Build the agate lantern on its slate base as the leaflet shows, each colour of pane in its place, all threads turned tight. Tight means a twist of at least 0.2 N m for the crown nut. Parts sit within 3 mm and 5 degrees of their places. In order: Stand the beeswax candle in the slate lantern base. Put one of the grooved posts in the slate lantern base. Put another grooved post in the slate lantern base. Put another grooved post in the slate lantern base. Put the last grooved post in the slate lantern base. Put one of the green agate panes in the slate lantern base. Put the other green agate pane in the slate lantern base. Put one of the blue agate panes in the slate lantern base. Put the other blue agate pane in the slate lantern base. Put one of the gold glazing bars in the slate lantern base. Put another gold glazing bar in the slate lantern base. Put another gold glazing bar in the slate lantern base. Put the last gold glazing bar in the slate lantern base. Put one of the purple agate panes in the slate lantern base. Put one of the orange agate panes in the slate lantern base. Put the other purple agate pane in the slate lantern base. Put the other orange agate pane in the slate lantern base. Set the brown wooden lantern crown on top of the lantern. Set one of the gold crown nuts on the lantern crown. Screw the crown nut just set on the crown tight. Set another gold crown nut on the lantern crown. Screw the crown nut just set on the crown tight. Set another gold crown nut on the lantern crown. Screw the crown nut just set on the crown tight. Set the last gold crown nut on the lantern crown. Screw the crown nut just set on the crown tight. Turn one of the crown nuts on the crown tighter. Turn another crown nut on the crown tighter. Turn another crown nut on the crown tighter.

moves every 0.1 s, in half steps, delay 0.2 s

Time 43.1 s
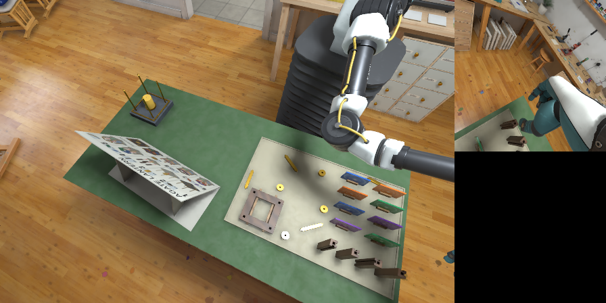C562 R619642247500600499511499401024t515520624i515574626m506543574r490540566l478539560e573628332

R484522504499528502500t500505499i500492498m500500499r500500499
R484524504502528501500t500502500i500499500m500499500r500500501l501500500
R485526502502528501500t500505499i500496499r500500499
R485530502500528500500t500500501i500503501m500500501r500500501
R486534504500528500500
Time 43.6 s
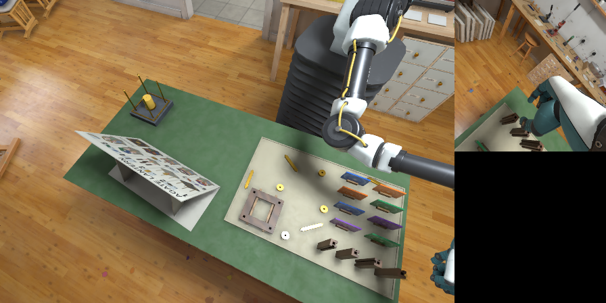C562 R614649247500600500484500401020t515522624i515570625m506543574r490540566l479539559e575633334

R484544504500528500500
R487548502499526502500
R491556503499518502500
R495558503500510500500
R497558503
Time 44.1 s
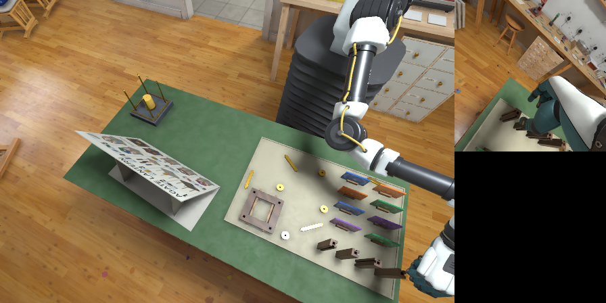C562 R611662247500600500461500408021t515522625i515572626m506543574r490540566l479539559e580639336

R499558504
R499546504
R499532502
R501514502
hold
